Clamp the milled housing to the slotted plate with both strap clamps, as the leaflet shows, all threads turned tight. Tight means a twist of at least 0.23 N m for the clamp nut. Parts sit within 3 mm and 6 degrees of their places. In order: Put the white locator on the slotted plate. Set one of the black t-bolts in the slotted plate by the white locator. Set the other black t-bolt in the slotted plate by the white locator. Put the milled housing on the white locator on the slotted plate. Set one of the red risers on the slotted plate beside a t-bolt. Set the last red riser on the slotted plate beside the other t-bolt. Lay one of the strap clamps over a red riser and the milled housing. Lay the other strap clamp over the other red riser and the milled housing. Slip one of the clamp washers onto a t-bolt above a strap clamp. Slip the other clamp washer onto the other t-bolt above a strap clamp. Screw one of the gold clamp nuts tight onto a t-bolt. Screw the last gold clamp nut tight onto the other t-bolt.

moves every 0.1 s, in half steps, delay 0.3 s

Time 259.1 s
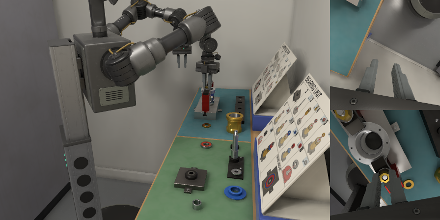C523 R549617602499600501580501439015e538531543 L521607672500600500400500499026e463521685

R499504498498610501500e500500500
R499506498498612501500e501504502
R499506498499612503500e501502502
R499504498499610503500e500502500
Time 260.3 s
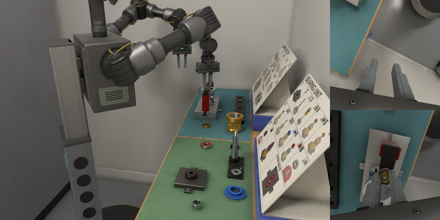C523 R550617602500600501400500491015e538531543 L521607672500600500400500499026e463521685

R499506498499602503500
R497506499498566501500
hold
R500504500
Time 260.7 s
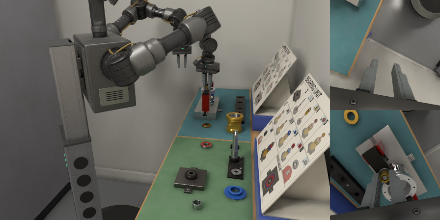C523 R550617602499600501424499565015e538531543 L521607672500600500400500499026e463521685

hold
hold
R500500500500500500500
hold
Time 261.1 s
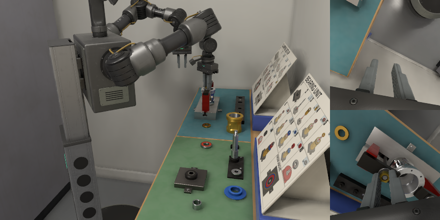C523 R550617602500600500446500584015e539533543 L521607672500600500400500499026e463521685

hold
hold
R500500500500500500511
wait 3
R499500498501484502500
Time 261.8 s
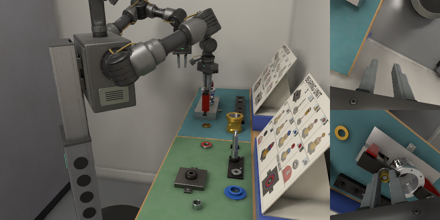C523 R550617602500600500446500584020e539533543 L521607672500600500400500499026e463521685

R500502500501444502500
R500504500502408499500
R499502503502392499500e488476502
R500500500502390499500
